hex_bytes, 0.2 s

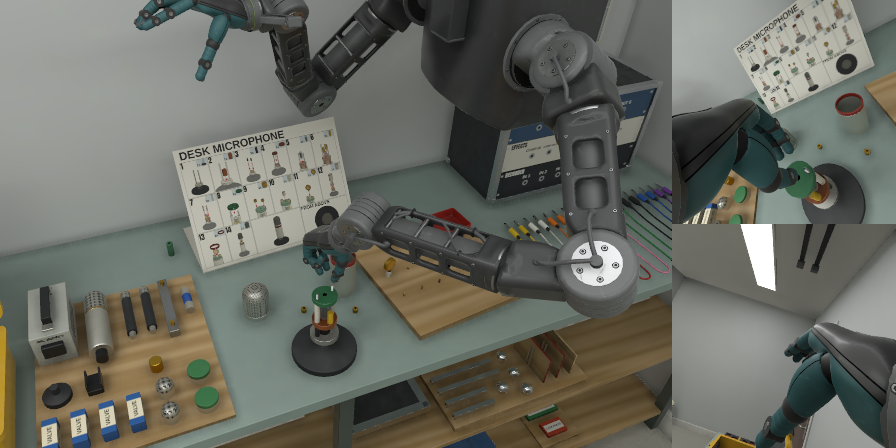R -251 380 926, -57 57 -59, -59 -79 -19, 96, tips 15 -12 123, 21 106 124, 4 106 125, -13 107 122. L 0 788 848, 0 100 0, 66 0 -75, 18, tips 15 -30 124, 24 -63 125, 7 -63 125, -10 -40 66. Base. Camera 1009, 1 62 78, 100 -2 0

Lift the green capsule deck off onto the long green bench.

8008008008008008000008008008008008008008008008008008008007E080F88580680783CCDF800800800800800800800800800800800800800800800
